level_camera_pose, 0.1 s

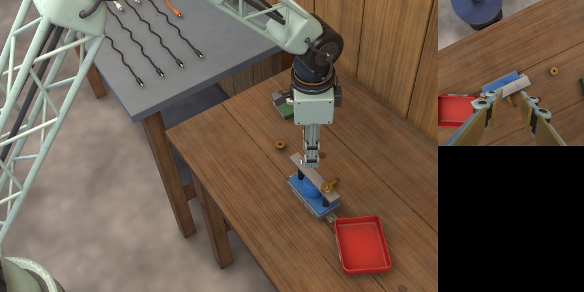R 104 982 788, 0 100 1, 6 -1 100, 39. Camera 1140, -9 76 64, 99 12 0
R526745447500600501506499600039

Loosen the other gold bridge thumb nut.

R529744439500600500522500597040
